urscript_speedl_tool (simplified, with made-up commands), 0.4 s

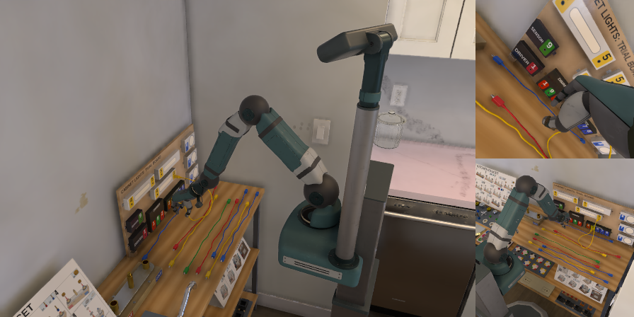R -228 972 1365, -5 98 17, -95 -10 30, 15, tips 15 26 124, 15 68 125, 6 43 74. Camera 1940, 0 47 89, 100 0 0

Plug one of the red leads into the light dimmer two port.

speedl(in_tool([0.090, -0.035, 0.047, -0.09, 0.69, 0.83]), a=5)
rq_move(216)
set_thumb([0.000, 0.000, 0.000])
set_index([0.000, 0.000, 0.000])
set_middle([0.000, 0.000, 0.000])
